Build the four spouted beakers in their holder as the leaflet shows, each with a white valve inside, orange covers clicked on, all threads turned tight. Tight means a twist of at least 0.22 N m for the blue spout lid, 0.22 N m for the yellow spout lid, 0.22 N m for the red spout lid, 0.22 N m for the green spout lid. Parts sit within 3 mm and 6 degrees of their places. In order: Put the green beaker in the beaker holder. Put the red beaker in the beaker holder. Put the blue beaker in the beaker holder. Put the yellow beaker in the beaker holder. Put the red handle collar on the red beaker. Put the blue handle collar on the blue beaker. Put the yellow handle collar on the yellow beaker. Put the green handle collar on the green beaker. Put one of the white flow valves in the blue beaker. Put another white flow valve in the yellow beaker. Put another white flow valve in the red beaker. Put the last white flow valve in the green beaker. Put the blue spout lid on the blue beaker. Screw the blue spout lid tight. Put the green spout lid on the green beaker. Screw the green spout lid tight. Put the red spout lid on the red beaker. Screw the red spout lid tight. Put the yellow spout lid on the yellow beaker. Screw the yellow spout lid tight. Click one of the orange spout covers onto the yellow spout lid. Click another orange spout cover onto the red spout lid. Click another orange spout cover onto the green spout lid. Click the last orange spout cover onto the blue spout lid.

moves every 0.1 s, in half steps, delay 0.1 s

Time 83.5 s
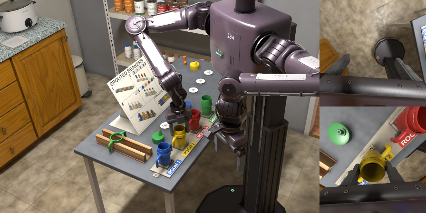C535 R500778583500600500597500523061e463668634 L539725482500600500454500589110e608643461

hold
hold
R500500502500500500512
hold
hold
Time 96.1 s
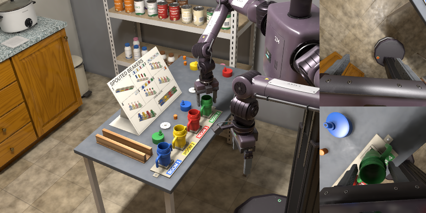C535 R537778640500600500597500524073e569664690 L549725481500600500488500599110e606644437

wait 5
R500498498
hold
hold
R502500500
hold
R502496500
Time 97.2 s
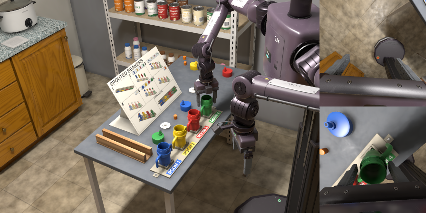C535 R536778640500600500597500524073e569664690 L549725481500600500488500599110e606644437

R502476500
R502448500
R500416500
R490402497500502500467
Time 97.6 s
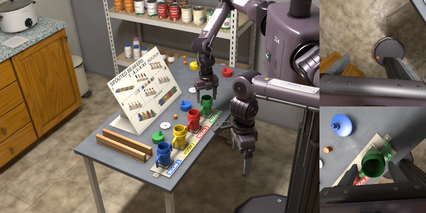C535 R536767640500600500597500524073e574662692 L549725481500600500488500599110e606644437

R450440484500510500500
R405494470500518500500
R384532461500524498500e385502439
R384546461500528500500e394510430
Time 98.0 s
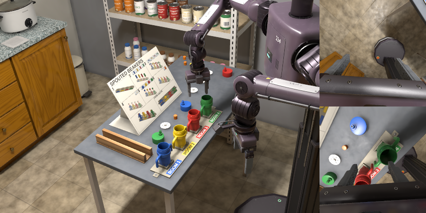C535 R522762635500600500599500514072e566661689 L550725481500600500488500599110e606644437

R390550464500528502500e410518428
R396550465500530502500e415526419
R399552467500528502500
R405552468500524502500
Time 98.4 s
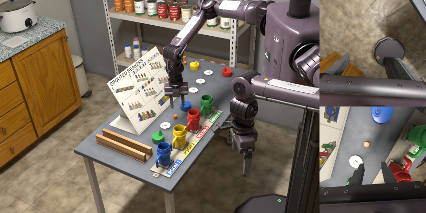C535 R494775626501600500599499490040e541666668 L549725481500600500488500599110e606644437

R426546477500518502500
R453538486500510502500
R480522496500504502500
R498506502
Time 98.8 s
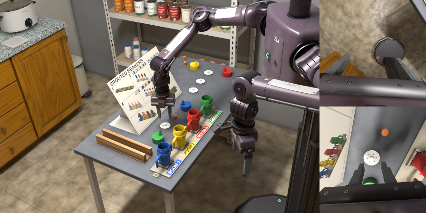C535 R483783622501600500598499481040e535671657 L549725480500600500488500599110e606644437

hold
hold
hold
hold
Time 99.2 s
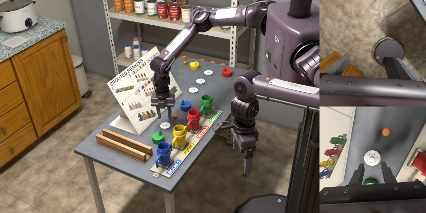C535 R483783622500600500598500481040e535672657 L549725481500600500488500599110e606644437

R502512502
R502526502
R504538502
R501542504
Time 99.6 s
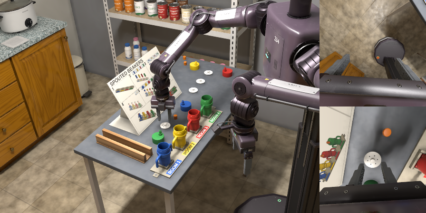C535 R483788623500600500598500481040e534675655 L549725481500600500488500599110e606644437

R503536504
R502524500
R502510500
hold
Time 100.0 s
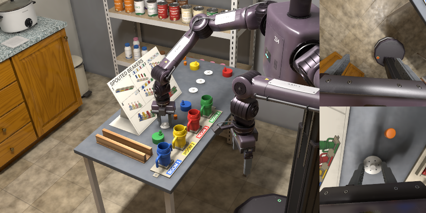C535 R483794623501600500598499481040e534678652 L549725481500600500488500599110e606644437

hold
R502498502500500502466
hold
hold
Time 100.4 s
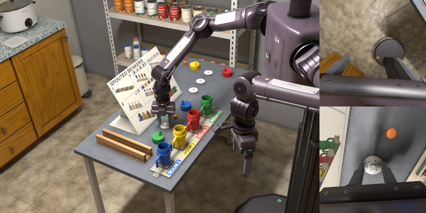C535 R483794623500600500598500481038e534678653 L549725481500600500488500599110e606644437

hold
R504500501
hold
hold
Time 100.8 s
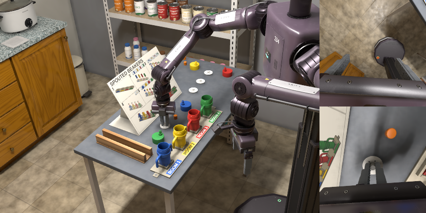C535 R483794623500600500598500481012e534678653 L549725481500600500488500599110e606644437

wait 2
R502476498
R501450492
R499428462
R503422428
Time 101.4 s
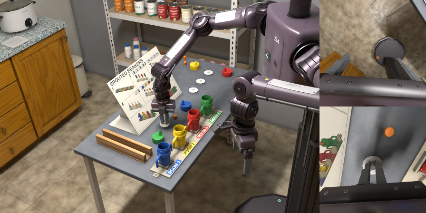C535 R483787621500600500598500481012e534674655 L549725481500600500488500599110e606644437

R503426400
R500438385
R499448381
R499454381
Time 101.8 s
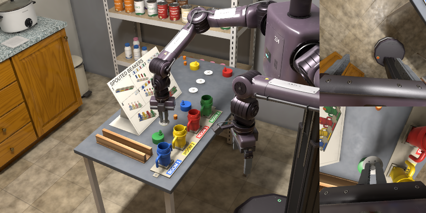C535 R483774602500600500598500481012e530670648 L549725481500600500488500599110e606644437

R501456381
R501456381
R501458381e488480386
R502464387e497476383
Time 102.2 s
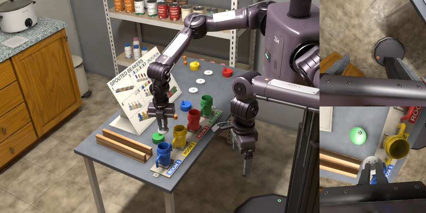C535 R482764575500600500598500481012e526667629 L549725480500600500488500599110e606644437

R501482413
R503500446
R501504478
R500502498
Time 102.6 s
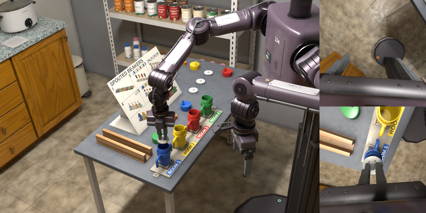C535 R482760554500600500598500481012e527665608 L549725480500600500488500599110e606644437

R503500504
hold
R504500502
R503516504
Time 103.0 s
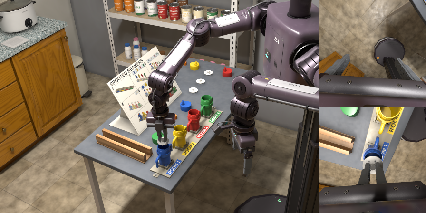C535 R482760554500600500598500481012e527665608 L549725481500600500488500599110e606644437

R505532509
R503532508
R501524506
R503512504
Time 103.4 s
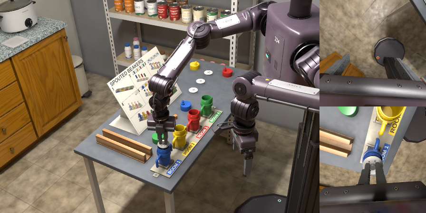C535 R482767555500600500598500481012e527669607 L549725480500600500488500599110e606644437

hold
hold
hold
hold
